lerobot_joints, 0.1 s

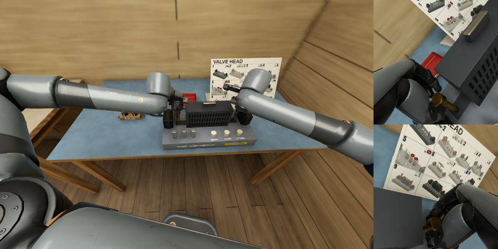R joints 62 57 -62 110 45 -83 82, 631 -147 949, -1 1 -100, 96 -27 -1, 25, tips 16 27 123, 25 67 124, 6 68 125, -13 41 59. L joints 83 77 -90 129 51 -59 79, 561 142 946, 0 1 -100, -99 10 0, 26, tips 16 -25 123, 26 -69 125, 6 -67 124, -13 -41 61. Torso joints 605. Camera 127 15 1357, 65 12 -75, 19 -98 0
{"right_j1.pos": 62.5, "right_j2.pos": 57.4, "right_j3.pos": -62.4, "right_j4.pos": 110.4, "right_j5.pos": 44.8, "right_j6.pos": -83.3, "right_j7.pos": 81.8, "right_grip.pos": 26, "right_thumb_x.pos": 16.5, "right_thumb_y.pos": 26.6, "right_thumb_z.pos": 122.7, "right_index_x.pos": 25.3, "right_index_y.pos": 66.9, "right_index_z.pos": 124.4, "right_middle_x.pos": 5.6, "right_middle_y.pos": 68.3, "right_middle_z.pos": 124.7, "right_ring_x.pos": -13.4, "right_ring_y.pos": 41.5, "right_ring_z.pos": 59.5, "left_j1.pos": 82.9, "left_j2.pos": 77.1, "left_j3.pos": -90.4, "left_j4.pos": 128.7, "left_j5.pos": 50.7, "left_j6.pos": -58.6, "left_j7.pos": 78.8, "left_grip.pos": 27, "left_thumb_x.pos": 16.1, "left_thumb_y.pos": -25.3, "left_thumb_z.pos": 123.2, "left_index_x.pos": 25.5, "left_index_y.pos": -68.9, "left_index_z.pos": 125.0, "left_middle_x.pos": 5.6, "left_middle_y.pos": -67.3, "left_middle_z.pos": 124.3, "left_ring_x.pos": -13.3, "left_ring_y.pos": -40.9, "left_ring_z.pos": 61.3, "t1.pos": 604.5}

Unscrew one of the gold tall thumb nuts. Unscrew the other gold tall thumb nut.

{"right_j1.pos": 64.8, "right_j2.pos": 49.8, "right_j3.pos": -63.3, "right_j4.pos": 105.3, "right_j5.pos": 42.9, "right_j6.pos": -99.3, "right_j7.pos": 99.6, "right_grip.pos": 23, "right_thumb_x.pos": 16.5, "right_thumb_y.pos": 29.6, "right_thumb_z.pos": 123.7, "right_index_x.pos": 25.3, "right_index_y.pos": 67.9, "right_index_z.pos": 124.4, "right_middle_x.pos": 5.6, "right_middle_y.pos": 67.5, "right_middle_z.pos": 124.5, "right_ring_x.pos": -13.4, "right_ring_y.pos": 40.5, "right_ring_z.pos": 67.0, "left_j1.pos": 83.5, "left_j2.pos": 81.0, "left_j3.pos": -91.0, "left_j4.pos": 127.1, "left_j5.pos": 60.3, "left_j6.pos": -43.2, "left_j7.pos": 52.7, "left_grip.pos": 19, "left_thumb_x.pos": 17.1, "left_thumb_y.pos": -30.3, "left_thumb_z.pos": 123.3, "left_index_x.pos": 24.5, "left_index_y.pos": -62.9, "left_index_z.pos": 124.0, "left_middle_x.pos": 5.6, "left_middle_y.pos": -63.3, "left_middle_z.pos": 124.3, "left_ring_x.pos": -13.3, "left_ring_y.pos": -40.1, "left_ring_z.pos": 66.8, "t1.pos": 605.2}
